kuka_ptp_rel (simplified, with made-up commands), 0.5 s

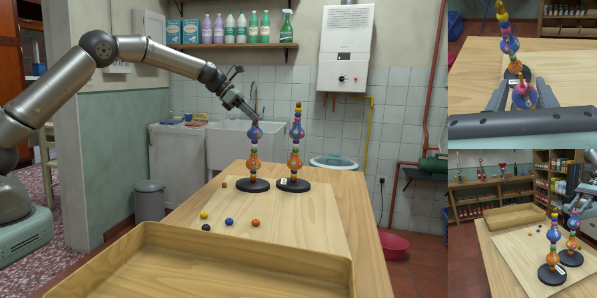R joints 43 40 12 66 -57 49 -107, 574 -540 268, 14 -76 -64, -98 -17 0, 44. Torso joints 508. Camera -515 -803 406, 92 32 -22, 33 -94 2

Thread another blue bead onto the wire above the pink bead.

PTP_REL {A1 -0.10, A2 -3.26, A3 1.38, A4 5.16, A5 -2.26, A6 1.11, A7 4.17}
